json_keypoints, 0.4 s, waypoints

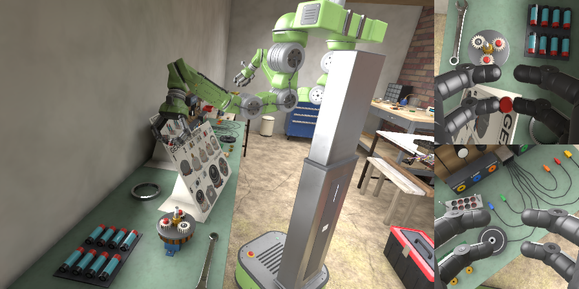R 665 -80 399, 61 11 -78, 19 -98 1, 27, tips 18 -21 131, 18 21 130, -18 21 131, -18 -22 131. L 76 707 293, -39 34 -86, 65 76 0, 10, tips 19 13 131, 18 -13 130, -18 -14 131, -18 14 131. Base. Camera -547 990 564, 74 -57 -36, -58 -81 8
{"right": {"points": [591.4, -93.8, 493.1, 660.5, -57.2, 399.2, 669.5, -103.0, 399.5], "thumb": [18.4, -21.5, 130.7], "index": [18.4, 21.2, 130.3], "middle": [-18.4, 21.5, 130.5], "ring": [-18.4, -21.7, 130.9]}, "left": {"points": [123.4, 666.1, 395.5, 86.3, 718.2, 292.9, 66.6, 695.1, 292.8], "thumb": [18.5, 13.4, 130.8], "index": [18.4, -13.0, 130.3], "middle": [-18.4, -13.9, 130.6], "ring": [-18.4, 13.7, 130.6]}, "base": [0.0, 0.0, 0.000]}

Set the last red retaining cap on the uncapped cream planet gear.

{"right": {"points": [591.4, -93.9, 493.1, 660.5, -57.3, 399.2, 669.5, -103.1, 399.5], "index": [18.4, 21.3, 130.2], "middle": [-18.4, 21.0, 130.0], "ring": [-18.4, -21.4, 131.1]}, "left": {"points": [20.2, 701.0, 346.8, -28.3, 743.9, 244.6, -42.4, 716.7, 244.5], "thumb": [18.5, 13.6, 130.8], "index": [18.4, -13.6, 130.6], "middle": [-18.4, -8.1, 127.8], "ring": [-18.4, 8.9, 127.9]}, "base": [-0.1, 0.2, 0.000]}
